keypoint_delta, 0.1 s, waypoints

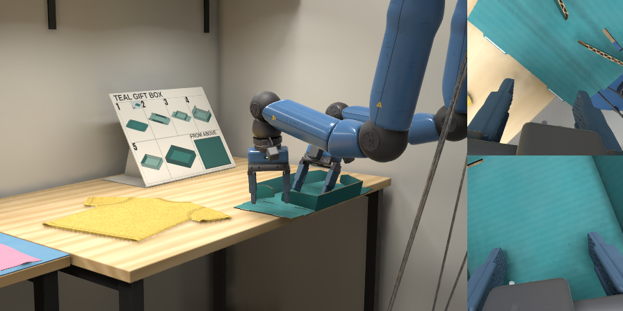R 213 394 1781, -36 88 -32, -67 0 75, 94. L 90 369 1576, 6 99 8, 99 -6 -10, 69. Base. Camera 414, 0 17 99, 100 0 0

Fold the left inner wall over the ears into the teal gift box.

R498508498504504504504503504 L501500487501497518510502494 B500500500
